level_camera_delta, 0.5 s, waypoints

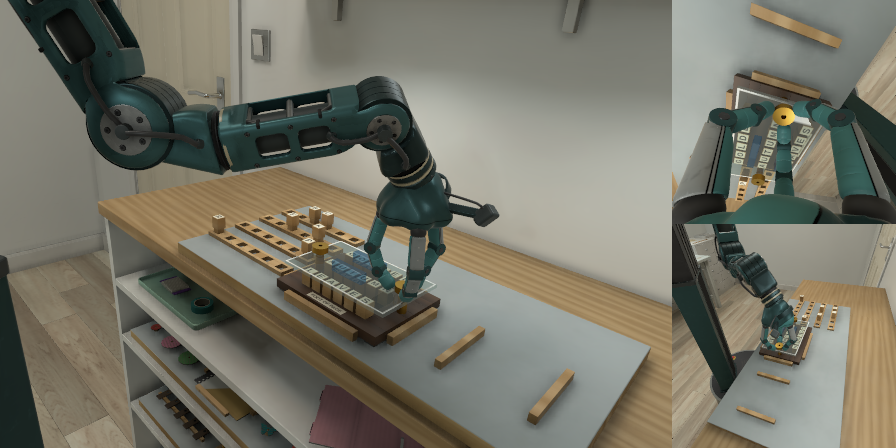R 112 316 582, 0 100 0, -84 0 -55, 26, tips 0 -22 153, 19 11 153, -17 10 153. Base. Camera 402, 2 37 93, 100 -6 0

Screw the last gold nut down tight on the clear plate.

R501500499499373500505t500498500i502501500m497502500
